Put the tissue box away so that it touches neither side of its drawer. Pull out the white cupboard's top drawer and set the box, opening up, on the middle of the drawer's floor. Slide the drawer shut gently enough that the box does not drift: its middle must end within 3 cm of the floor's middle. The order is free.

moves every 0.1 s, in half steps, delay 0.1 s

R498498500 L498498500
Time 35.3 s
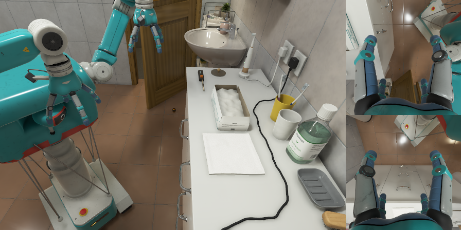C540 R431593365500600500574500567126t500427623i572500623m500572623r428500623e373553325 L480570436499600500427500432126t500573623i573500623m500427623r427500623e452547495

Li502500499r498500499
Li508500496r492500496
Li514500492r486500492
Li519500488r481500488
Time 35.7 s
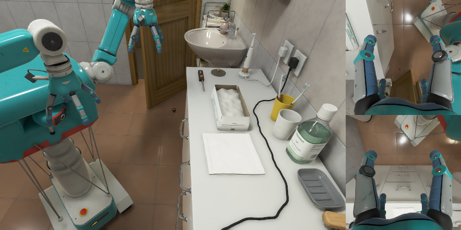C540 R431593365500600500574500567126t500427623i572500623m500572623r428500623e373553325 L480570436499600500427500432126t500573623i577500621m500427623r423500621e452547495

Li515500491r485500491
Li511500492r489500492
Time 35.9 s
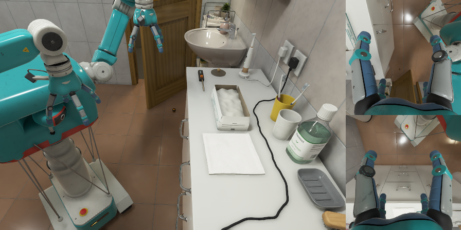C540 R431593365500600500574500567126t500427623i572500623m500572623r428500623e373553325 L480570436499600500427500432126t500573623i588500615m500427623r412500615e452547495

hold
Li503500497r497500497
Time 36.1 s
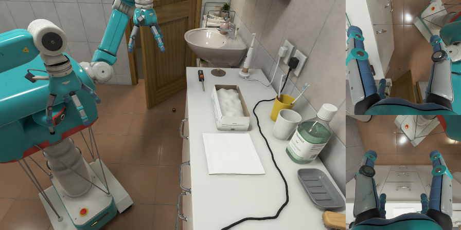C540 R431593365500600501574500567126t500427623i572500623m500572623r428500623e373553325 L480570436499600500427500432126t500573623i594500610m500427623r406500610e452547495

Lt500499500m500501500
R495496497 L501504504498502498500t500491500m500509500
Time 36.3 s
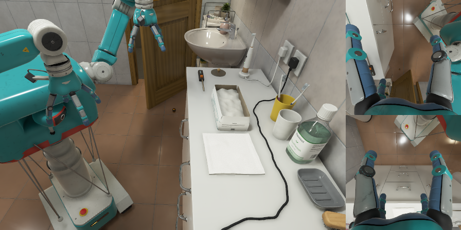C540 R431593365500600501574500567126t500427623i572500623m500572623r428500623e373553325 L480570436499600500427500432126t500573623i595500609m500427623r405500609e452547495

R485498489 L506516509497504497500t500488500m500512500
R472498475 L512538516495508495500t500489500m500511500
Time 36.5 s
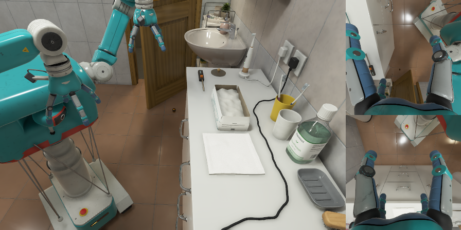C540 R430593365500600500574500567126t500427623i572500623m500572623r428500623e372553323 L481571436500600499426499433122t500568624i596500608m500433624r404500608e453549497

R459498462 L516558519490512492500t500492500m500511500
R447496454 L522578518489516488500t500494500m500511500e530566553
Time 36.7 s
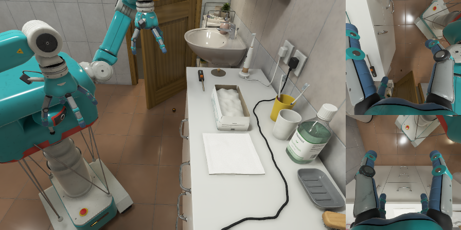C540 R427593361500600501574500567126t500427623i572500623m500572623r428500623e368553319 L482576438502600497424500435107t500560623i596500608m500440623r404500608e457556502

R439496448 L525592511491520486500t500495500m500511500e505552548
R436496444 L522598497494522481500t500495500m500511500e488536538
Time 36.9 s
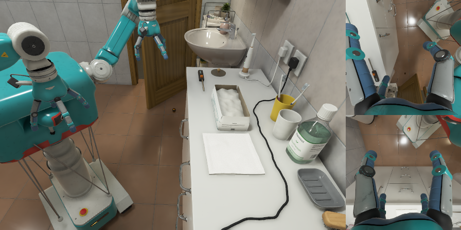C540 R421593356500600500574500567126t500427623i572500623m500572623r428500623e362553312 L485586439507599492420501440097t500556624i596500608m500446624r404500608e458562508

R438498444 L523600485495524479500t500494500m500511500e487520523
R438498442 L522598470499522478500t500493500m500511500
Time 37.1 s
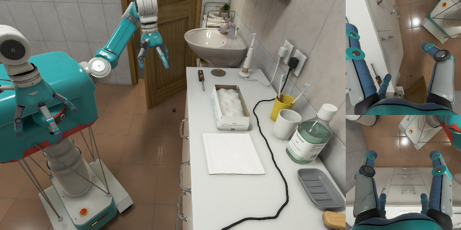C540 R414593350500600501574499567126t500427623i572500623m500572623r428500623e355554307 L488597438514598489415506448088t500554624i596500608m500452623r404500608e457564510

R436496443e429506458 L517592457501520475500t500492500m500512500
R436498443e426508463 L514588444505518474500t500492500m500512500
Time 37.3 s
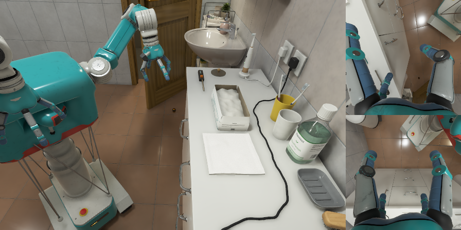C540 R405593342500600501574499567126t500427623i572500623m500572623r428500623e347555302 L491610433523596487411516457074t500548624i596500608m500460624r404500608e459565509

R438498444 L511578432508516474500t500492500m500512500
R444498449 L509566430509514475500t500491500m500512500
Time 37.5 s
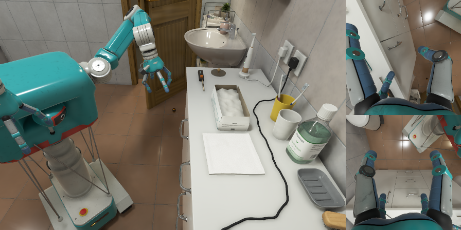C540 R400593337500600500574499567126t500427623i572500623m500572623r428500623e339556298 L492617428530595489411523461065t500544624i596500608m500465624r404500608e471570504

R454498457 L506550437507510478500t500488500m500506500e631618418
R457496464 L505540441506506480500t500487499m500506499e604608405
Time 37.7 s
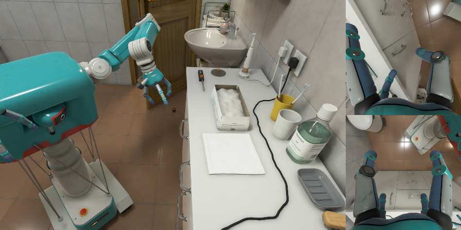C540 R394593331500600501574499567126t500427623i572500623m500572623r428500623e333558296 L493625420537592490411532467054t500539624i596500608m500472624r404500608e485583495

R454496461 L503542432508508480500t500487499e583594383
R451498456 L502550418511510475500t500495498i500500501m500510497r500500501e567578368
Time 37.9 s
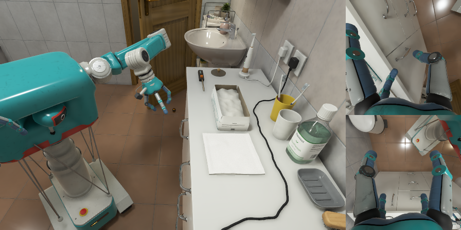C540 R390593328500600500574500567126t500427623i572500623m500572623r428500623e327559294 L494629413543590492413539470043t500531623i596500608m500474623r404500608e495593483

R459498462 L503556411512510473500t500487495i498500502m500523490r502500502e544548367
R467498472 L500558408512510473500t500498499i500500501m500503499r500500501e529530371
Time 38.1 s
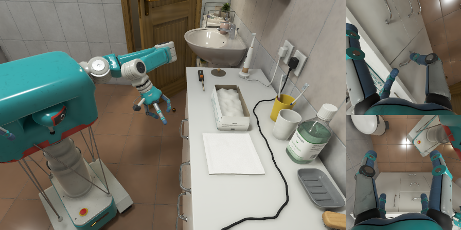C540 R385593323500600501574500567126t500427623i572500623m500572623r428500623e321561293 L494635404551586494416548475034t500526622i596500608m500479622r404500608e500599468

R480496486 L500556410512512473500t500490497i497500503m500510495r503500503e513516376
L502558409512512473500t500503503i501500499m500487505r499500499e502504379
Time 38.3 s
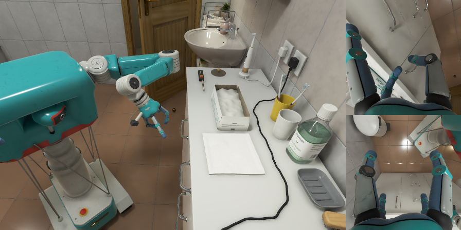C540 R381593320500600500574500567126t500427623i572500623m500572623r428500623e318562292 L494642394559580496421558481020t500521620i596500609m500487619r404500609e502601454

L502558409512512473500e489494377
L501560412513512475500t500505503e480492382
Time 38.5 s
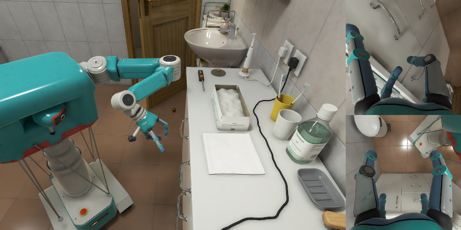C540 R381593320500600500574500567126t500427623i572500623m500572623r428500623e318562292 L495648384568574497427567488022t500520621i595500610m500484620r405500610e501600441

L502556416511512475500e474490391
L504548427509510477500e469490405
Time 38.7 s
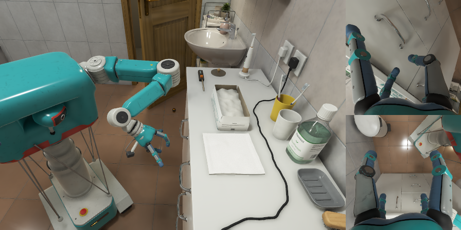C540 R381593320500600500574500567126t500427623i572500623m500572623r428500623e318562292 L496655374575567497433574495033t500523623i594500610m500477623r406500610e498599428

L502538444509506484500i503500497e468492421
L500524461506504490500e473488443
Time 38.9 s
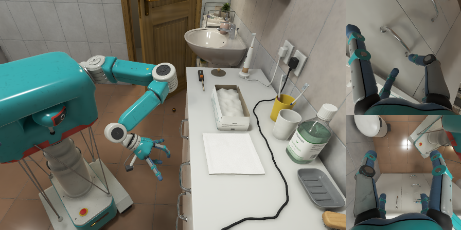C540 R381593320500600500574500567126t500427623i572500623m500572623r428500623e318562292 L496660365580559498441580500034t500524623i594500610m500476623r406500610e494598419

L500512480503504495500e486490472
Le494496491
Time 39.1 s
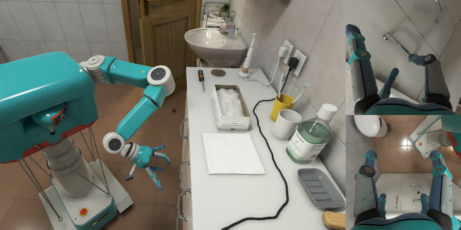C540 R381593320500600500574500567126t500427623i572500623m500572623r428500623e318562292 L497662363582558497442582502034t500524623i594500610m500476623r406500610e492597416

Li502500498
hold
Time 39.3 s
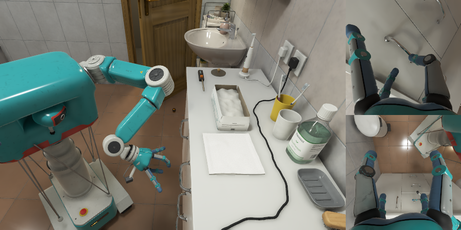C540 R381593320500600500574500567126t500427623i572500623m500572623r428500623e318561292 L497662362582557497443582502034t500524623i594500610m500476623r406500610e492597415

hold
hold
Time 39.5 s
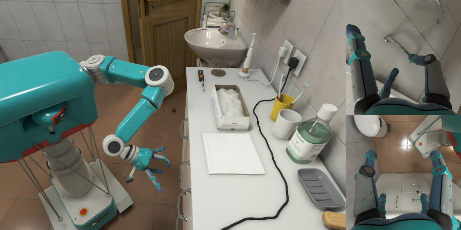C540 R381593320500600500574500567126t500427623i572500623m500572623r428500623e318561292 L497662362582558497442582502034t500524623i594500610m500476623r406500610e492597415

hold
R498494502 L498494502
